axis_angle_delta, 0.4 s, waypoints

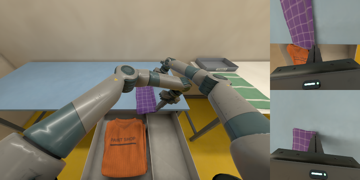R 812 -169 845, 11 42 -90, 1 -91 -42, 2. L 520 -171 846, -1 41 -91, 1 -91 -41, 2. Base. Head 0 45. Camera 138 -3 1426, 70 0 -71, 0 -100 0

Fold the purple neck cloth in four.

right position: 0.1 0.2 0.0; rotation: 0.98 -0.21 0.06 0.1; gripper: 0.0
left position: 0.0 0.0 0.0; rotation: 0.31 0.32 -0.89 0.2; gripper: 0.0
base: 0.0 0.0 0.0
